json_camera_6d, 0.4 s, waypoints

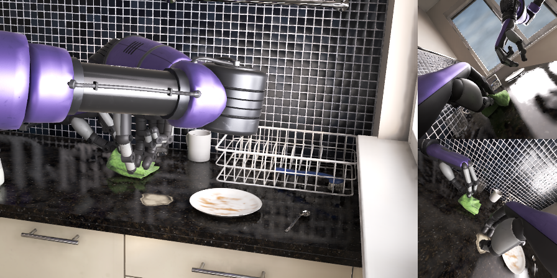R -200 64 1583, -4 96 27, 43 -23 87, 24, tips 26 56 217, 41 107 219, 11 107 219, -17 70 116, -38 69 104. L -288 30 1837, 65 76 -1, -69 60 39, 0, tips 25 -70 217, 42 -94 220, 11 -96 220, -18 -75 98, -39 -73 89. Camera 614, 4 -96 -27
{"right": {"position": [-0.200, 0.064, 1.583], "rotation": [-0.902, -0.147, 0.405, 0.429, -0.229, 0.873], "gripper": 0.024, "thumb": [0.026, 0.056, 0.217], "index": [0.041, 0.107, 0.219], "middle": [0.011, 0.107, 0.219], "ring": [-0.017, 0.070, 0.116], "little": [-0.038, 0.069, 0.104]}, "left": {"position": [-0.288, 0.030, 1.837], "rotation": [-0.307, 0.248, -0.919, -0.693, 0.604, 0.394], "gripper": 0.000, "thumb": [0.025, -0.070, 0.217], "index": [0.042, -0.094, 0.220], "middle": [0.011, -0.096, 0.220], "ring": [-0.018, -0.075, 0.098], "little": [-0.039, -0.073, 0.089]}}

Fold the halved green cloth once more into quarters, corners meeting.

{"right": {"position": [-0.200, 0.064, 1.583], "rotation": [-0.902, -0.148, 0.405, 0.429, -0.229, 0.874], "gripper": 0.025, "thumb": [0.027, 0.056, 0.217], "index": [0.041, 0.108, 0.219], "middle": [0.011, 0.106, 0.219], "ring": [-0.017, 0.070, 0.116], "little": [-0.037, 0.068, 0.104]}, "left": {"position": [-0.289, 0.027, 1.837], "rotation": [-0.309, 0.251, -0.917, -0.707, 0.585, 0.398], "gripper": 0.000, "thumb": [0.029, -0.092, 0.210], "index": [0.039, -0.082, 0.215], "middle": [0.010, -0.085, 0.215], "ring": [-0.018, -0.076, 0.097], "little": [-0.038, -0.073, 0.089]}}
